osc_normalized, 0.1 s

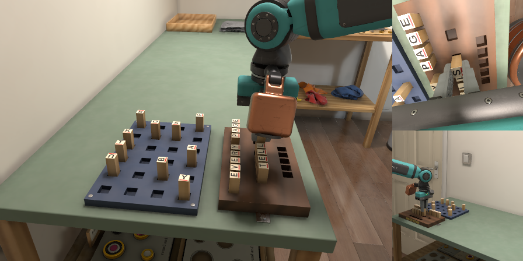R 680 233 55, 0 0 -100, -65 -76 0, 17. Camera 299 655 371, 72 -49 -49, -56 -83 1

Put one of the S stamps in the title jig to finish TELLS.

[0.002, -0.001, -0.022, 0.000, 0.000, 0.000, 1.00]
